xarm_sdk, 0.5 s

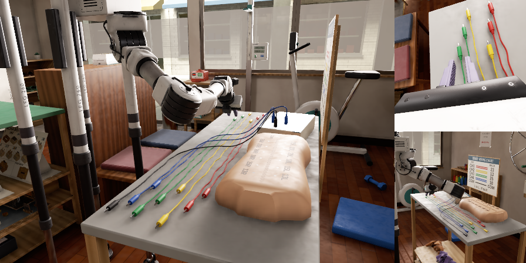R 513 350 827, -2 74 -67, 100 1 -1, 22. Base. Camera 847 -860 1130, -37 88 -30, 92 38 -3
arm.set_servo_cartesian([513.0, 349.6, 826.5, -179.2, -47.8, 90.2])
arm.set_gripper_position(172)
base.move(0.0, 0.0, 0.0)

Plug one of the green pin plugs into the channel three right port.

arm.set_servo_cartesian([511.4, 392.5, 798.6, -178.6, -47.6, 89.6])
arm.set_gripper_position(149)
base.move(-0.2, -0.1, 0.0)
